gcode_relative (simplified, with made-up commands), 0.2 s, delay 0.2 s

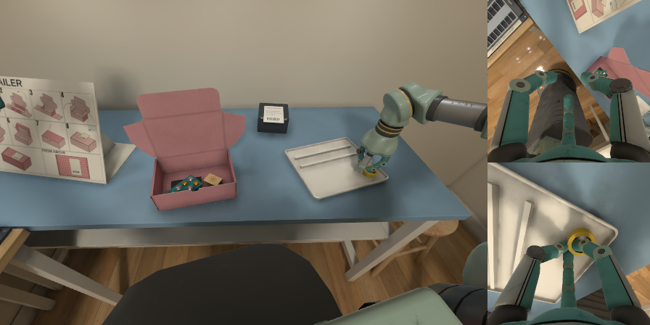R 434 -521 21, 0 0 -100, -100 4 0, 2, tips 0 -7 146, 9 6 147, -8 4 145. L 460 296 344, 17 0 -99, 92 -34 16, 44, tips 0 30 147, 25 -15 147, -26 -15 147. Base. Head -15 46. Camera 102 -22 512, 67 -18 -72, -26 -97 0

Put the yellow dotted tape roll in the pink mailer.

T1 G91 G1 X0.2 Y0.2 Z10.3 A0.0 B0.0 C0.0 S0.0
T2 G91 G1 X0.0 Y0.0 Z0.0 A0.0 B0.0 C0.0 S44.1
